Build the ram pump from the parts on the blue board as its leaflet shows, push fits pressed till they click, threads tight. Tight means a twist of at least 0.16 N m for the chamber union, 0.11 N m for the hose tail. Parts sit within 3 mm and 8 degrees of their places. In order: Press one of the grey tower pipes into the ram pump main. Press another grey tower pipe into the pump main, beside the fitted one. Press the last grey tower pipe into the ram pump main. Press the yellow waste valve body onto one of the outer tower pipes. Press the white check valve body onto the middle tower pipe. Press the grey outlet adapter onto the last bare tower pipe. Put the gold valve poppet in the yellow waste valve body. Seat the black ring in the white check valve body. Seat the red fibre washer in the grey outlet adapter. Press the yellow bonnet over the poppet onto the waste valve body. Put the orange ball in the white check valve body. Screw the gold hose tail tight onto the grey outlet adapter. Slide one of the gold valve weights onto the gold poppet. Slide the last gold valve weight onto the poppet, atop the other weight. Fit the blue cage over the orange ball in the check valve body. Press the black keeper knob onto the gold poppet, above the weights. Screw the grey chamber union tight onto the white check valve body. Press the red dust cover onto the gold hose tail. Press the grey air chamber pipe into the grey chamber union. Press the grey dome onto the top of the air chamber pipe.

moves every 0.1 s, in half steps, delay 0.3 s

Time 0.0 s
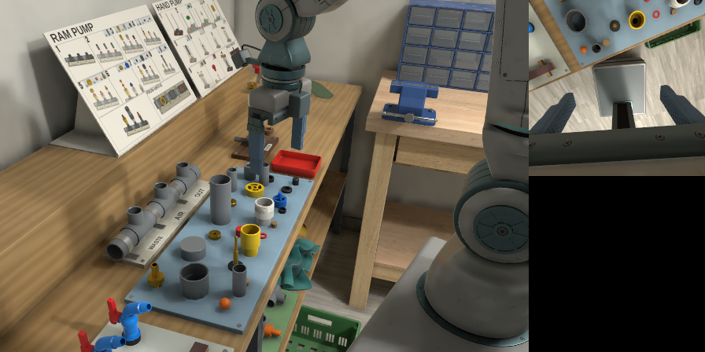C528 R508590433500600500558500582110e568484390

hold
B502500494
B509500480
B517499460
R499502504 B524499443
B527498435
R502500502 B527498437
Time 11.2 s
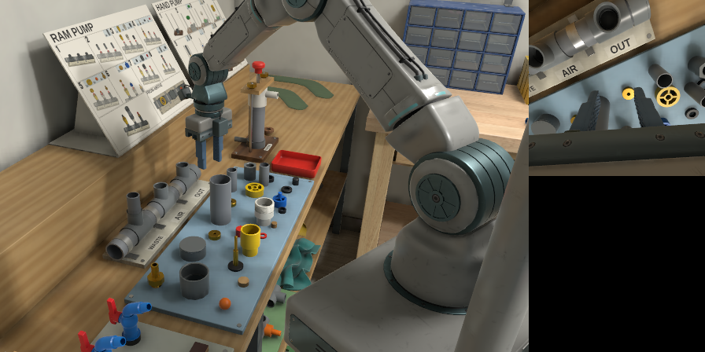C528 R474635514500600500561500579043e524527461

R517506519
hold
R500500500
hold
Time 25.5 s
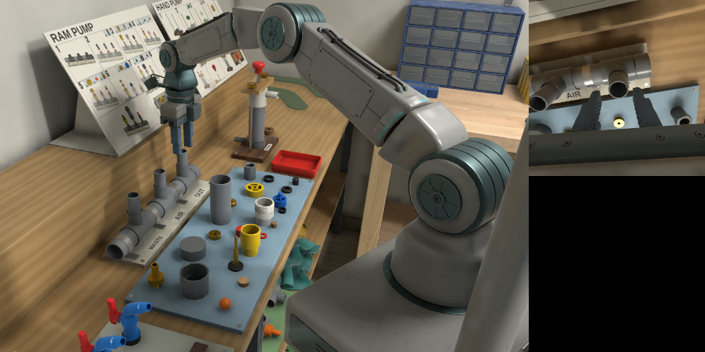C528 R455627519500600500536500593047e516535461

R569506403500478500505
R567514403498478500500
R567516405498480500500
R567516403498480498500
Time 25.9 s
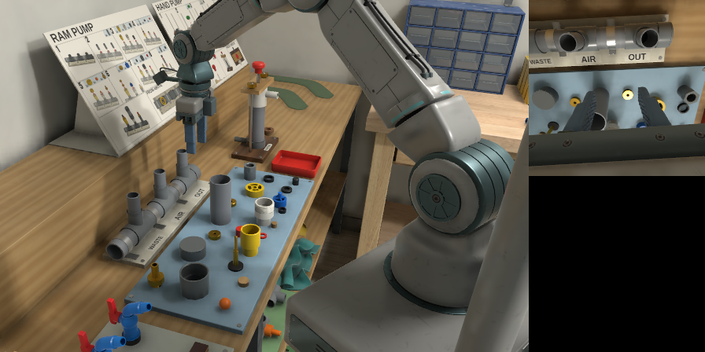C528 R467621501500600500522500598058e527515452

R567516403498480498500
R567518403498480500500
R565526406500478500500
R561540416500480500500
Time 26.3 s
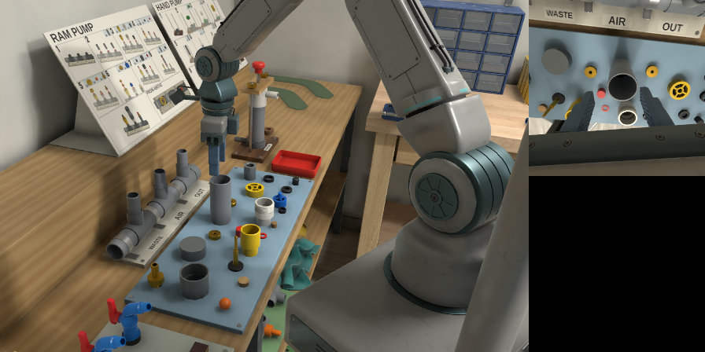C528 R481624482500600500508500600058e534504443

R551554426498480500500
R534558451498486500500
R517552475500490500500
R505532493
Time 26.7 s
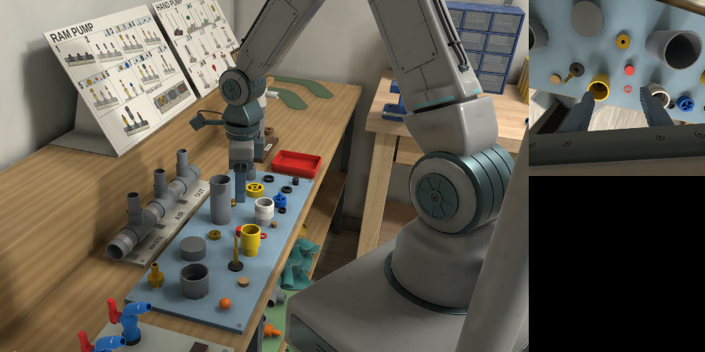C528 R494631464499600500493500600058e537500438

hold
R500500500
hold
hold
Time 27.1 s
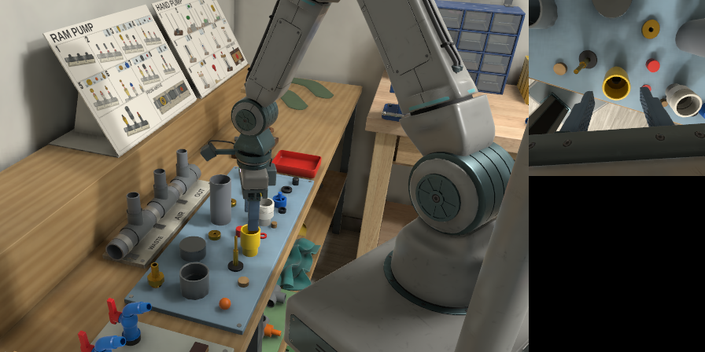C528 R497639459499600500487500599058e534502440

hold
R500516500
R500534500
R500548500
R500548500
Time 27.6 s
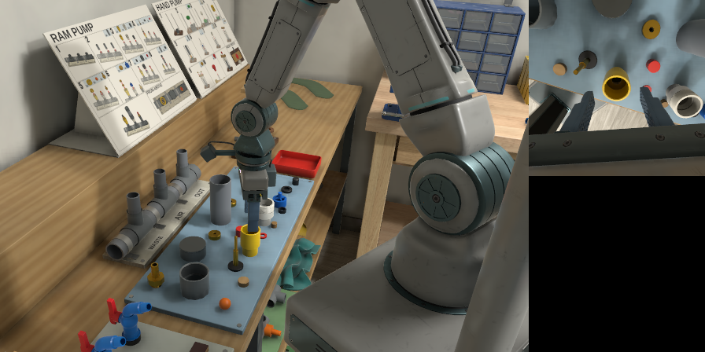C528 R497639459499600500487500599058e533503440

R500540500
R500530500
hold
R500504500
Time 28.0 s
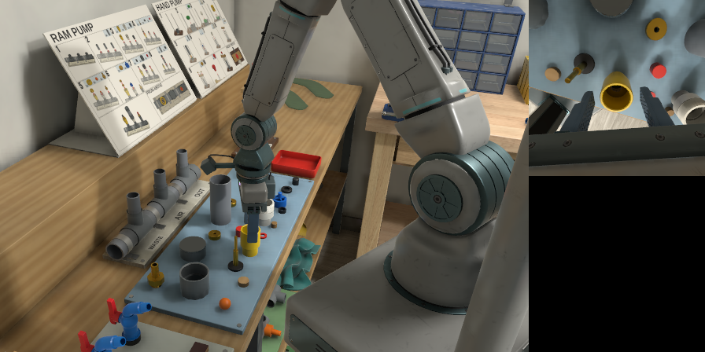C528 R497648459500600500487500599058e527509444

hold
R500500500500500500460
R500500500500500500460
R500500500500500500460
